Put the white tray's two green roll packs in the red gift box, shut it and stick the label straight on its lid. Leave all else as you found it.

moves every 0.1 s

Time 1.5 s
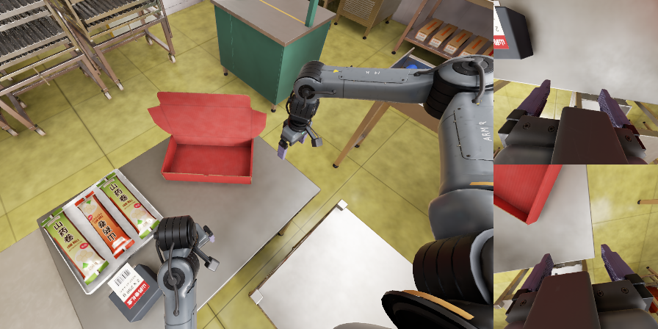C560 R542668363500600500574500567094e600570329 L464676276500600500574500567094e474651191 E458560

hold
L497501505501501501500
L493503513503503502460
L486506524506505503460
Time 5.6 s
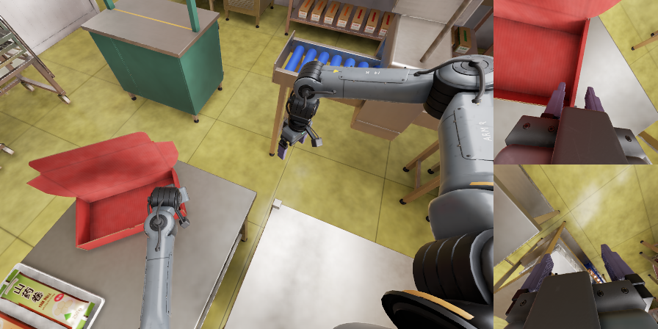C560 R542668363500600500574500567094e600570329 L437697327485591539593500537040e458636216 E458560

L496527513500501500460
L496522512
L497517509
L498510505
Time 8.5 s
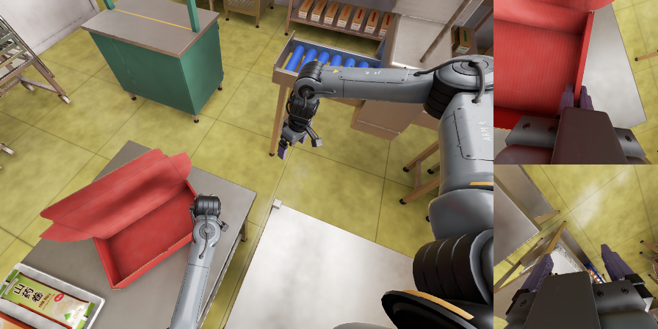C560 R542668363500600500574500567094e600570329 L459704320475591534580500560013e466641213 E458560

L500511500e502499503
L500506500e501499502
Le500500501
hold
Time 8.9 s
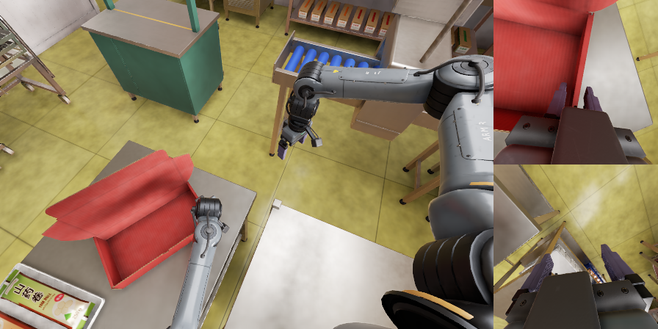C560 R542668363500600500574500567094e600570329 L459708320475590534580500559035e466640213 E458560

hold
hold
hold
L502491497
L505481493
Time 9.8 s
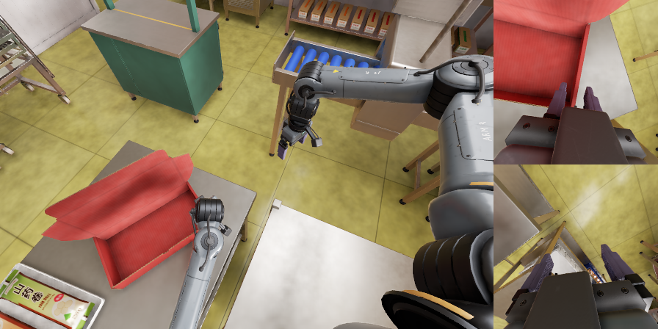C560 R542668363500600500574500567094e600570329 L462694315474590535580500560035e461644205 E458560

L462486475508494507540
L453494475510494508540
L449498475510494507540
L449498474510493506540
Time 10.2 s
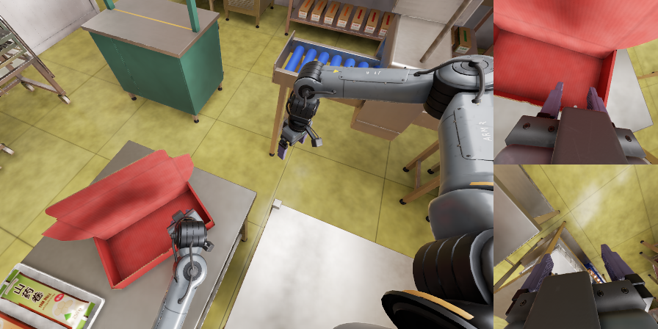C560 R542668363500600500574500567094e600570329 L442689303461580545574499567055e446645191 E458560

L450498475509493505539e472496467
L450499475507493504500e478497467
L450499474506494502500e487499467
L451499474505494501500e493499467
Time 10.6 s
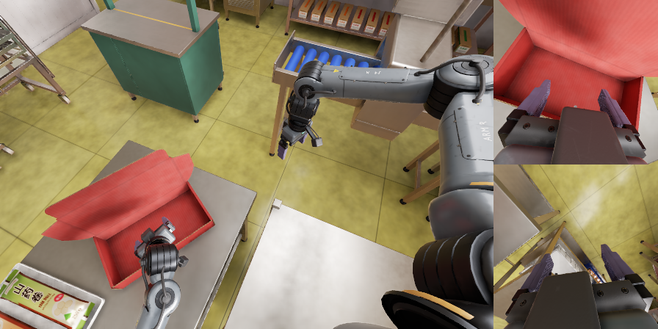C560 R542668363500600500574500567094e600570329 L420688291452572549567495574094e437644176 E458560

L451499473504494500500e497500469
L451499473503494498500e501501472
L451500473502494497500
L452499473500493496500
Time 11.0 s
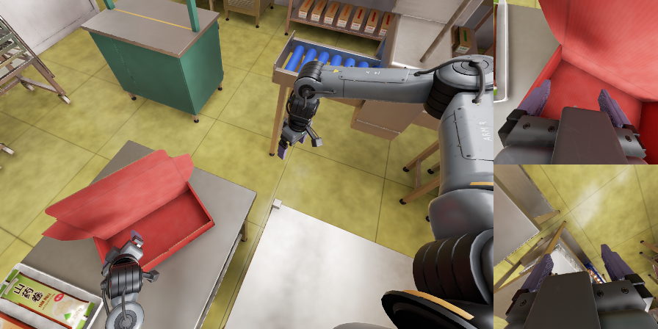C560 R542668363500600500574500567094e600570329 L399687279449571548560489579094e437644163 E458560

L452500473499493495500
L452500473498494494500
L452501472497494493500
L452501471495493492500
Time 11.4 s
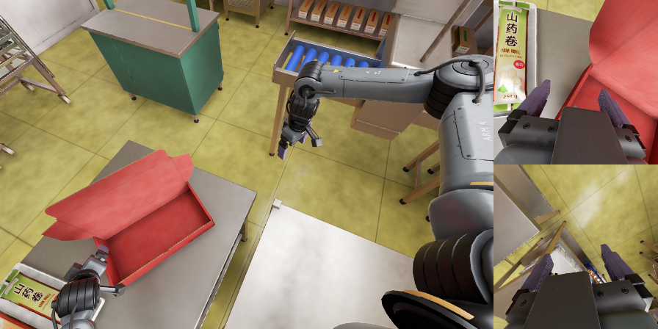C560 R542668363500600500574500567094e600570329 L378688267451577541551487585094e441646162 E458560

L453501471493493491500
L453500471492494490500e491496526
L453501471491494489500
L454501471490493489500
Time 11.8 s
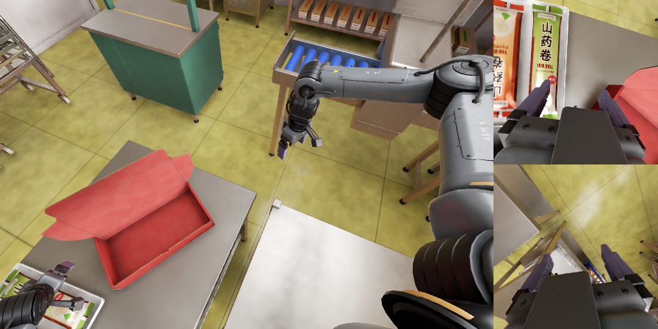C560 R542668363500600500574500567094e600570329 L357688254460588527540490591094e438644173 E458560

L458501472489493489500
L463500475489494489500
L473499481492496492500
L483499488495497495500
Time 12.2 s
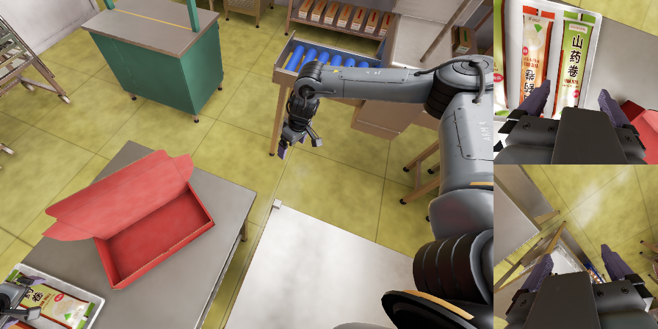C560 R541668363500600500574500567094e600570329 L341688244473596511532498595094e426635184 E458560

L492501493497498497500
L496500498498499499500
hold
hold
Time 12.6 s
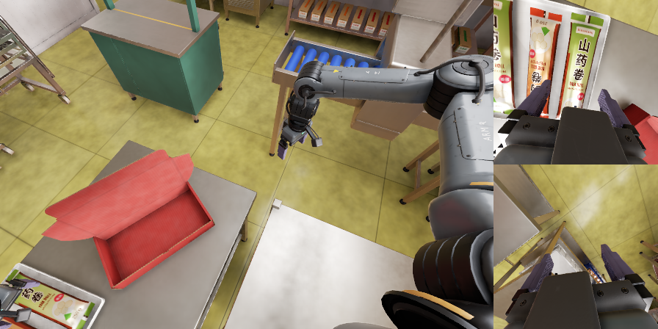C560 R542668363500600500574500567094e600570329 L339688242476597508530500595094e423633185 E458560

hold
E506500
E525500
E553500
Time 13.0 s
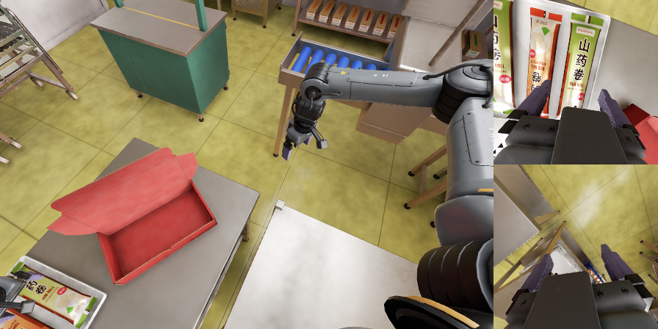C560 R549668360500600500578500563094e605570324 L339688251476597509535500594094e420633190 E461560

E584500
E613500
E636500
E651499
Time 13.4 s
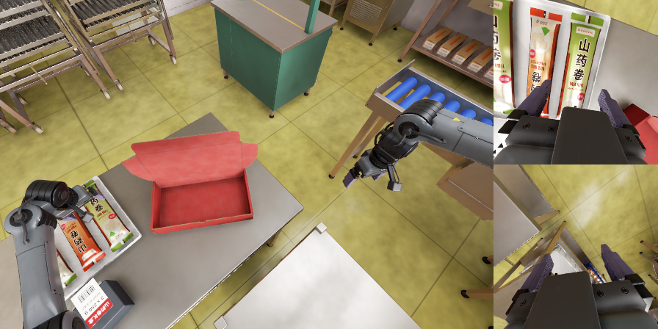C560 R604668323500600500598500519094e637570264 L368688326483597519575500566094e410633233 E489560

E657499
E654499
E642500
E621500
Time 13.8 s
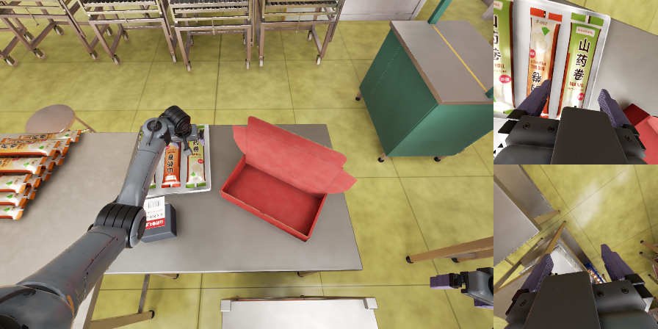C560 R639668241500600500589500455094e628570174 L454689388498597526600500506094e430633289 E527560

E594500
E561500
hold
hold
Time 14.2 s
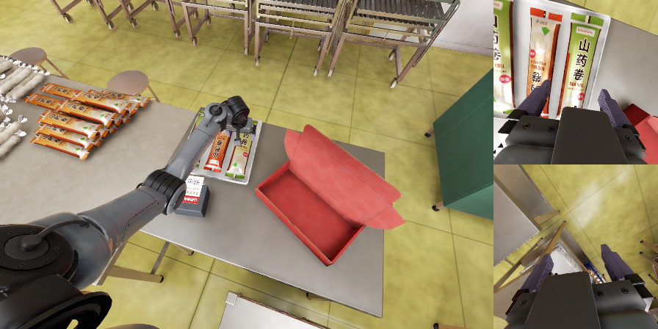C560 R636668205500600500574500433094e609570144 L496689395505597525598500480094e448633305 E542560

hold
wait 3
L500501500
L500507501
L500515501
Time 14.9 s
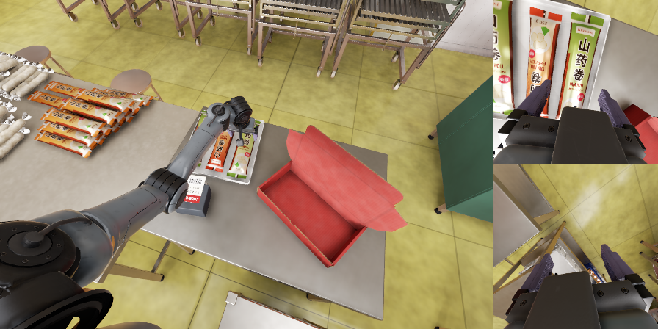C560 R636668203500600500573500432094e608570142 L498690395505597525598500479094e449633306 E543560

L502525502
L502531504
L501530504
L501525503
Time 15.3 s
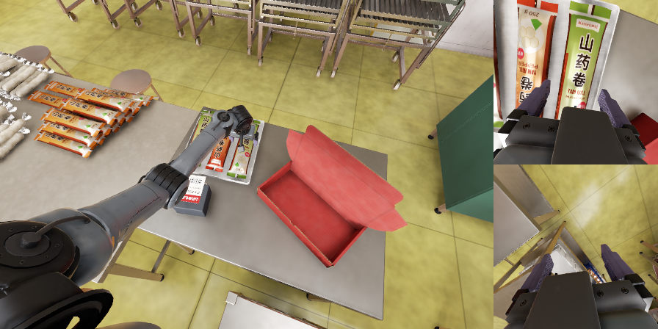C560 R636668203500600500573500432094e608570142 L499702396505597525598500479094e450630309 E543560

L501521501
L501518501500500500497
L500515501
L500512501
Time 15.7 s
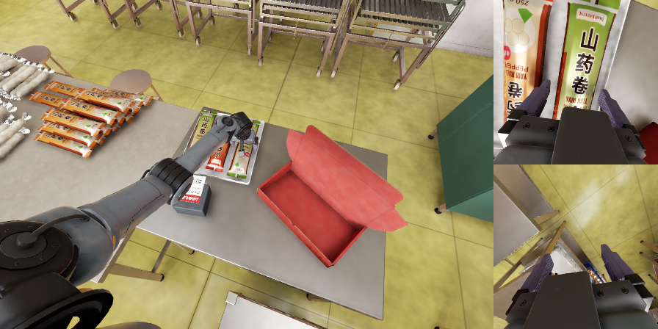C560 R636668203500600500573500432094e608570142 L499710397505597525598500479094e453627311 E543560

L500507500
L500502500500500500497
L500500500
L500500500500500500497
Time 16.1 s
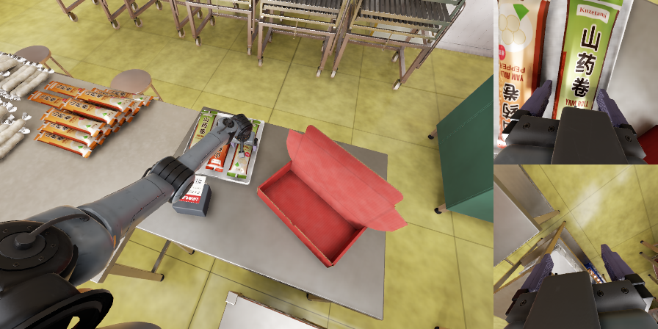C560 R636668203500600500573500432094e608570142 L499712397505597525598500479088e454627311 E543560

hold
L500500500500500500497
hold
L500500500500500500497
hold
L500499500
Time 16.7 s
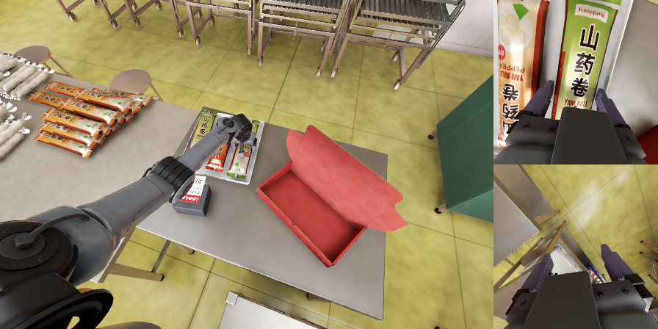C560 R636668203500600500573500432094e608570142 L499712397505597525598500479082e454627311 E543560

L500492500
L500483501
L500474501
L501467500
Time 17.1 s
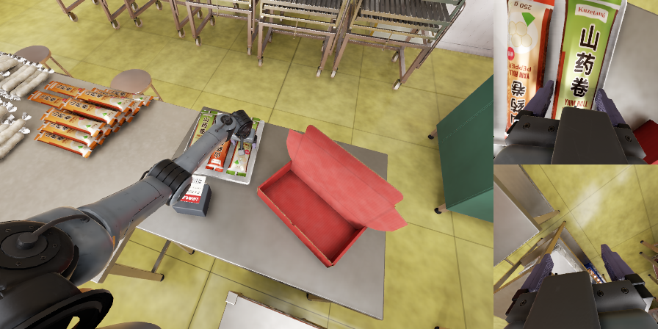C560 R636668203500600500573500432094e608570142 L499705397505597525598500479082e451629310 E543560

L504463495500499500500
L509461488500496500500
L518467476500492501500
L526474465500488502500
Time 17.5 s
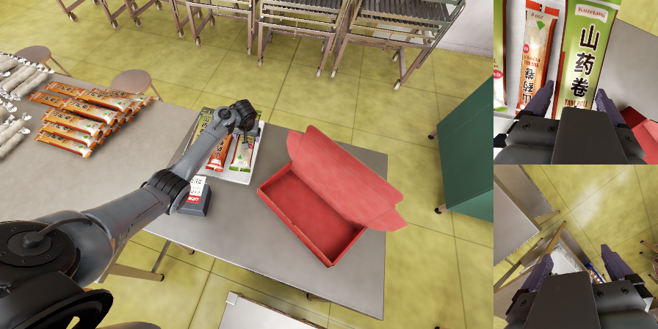C560 R636668203500600500573500432094e608570142 L501691393504597526599500483082e451634304 E543560

L530480459499486502500
L531482458499486501500
L531484457500486501500
L531488456500486502500
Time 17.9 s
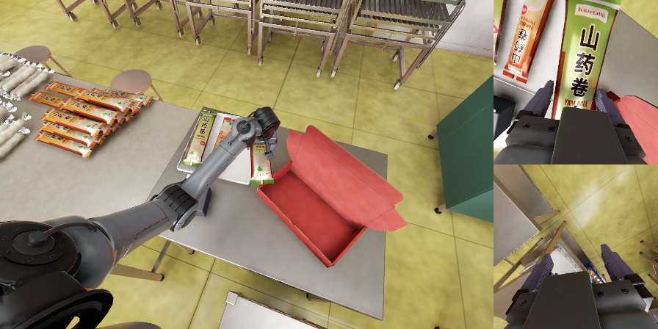C560 R636668203500600500573500432094e608570142 L516681373496597525600503506082e456639296 E543560

L532491456499486502500
L532493457499486502500
L532496456499485501500
L532499456500485501500
